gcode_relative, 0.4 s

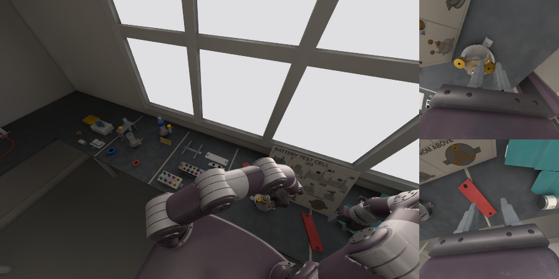R 413 -451 134, -1 1 -100, -11 -99 -1, 50. L 399 -170 100, 0 0 -100, -94 -34 0, 24. Base. Camera 14 30 916, 60 28 -75, 42 -91 0

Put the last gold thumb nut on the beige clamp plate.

T2 G91 G1 X0.2 Y2.2 Z-4.2 A0.0 B0.0 C0.0 S14.1
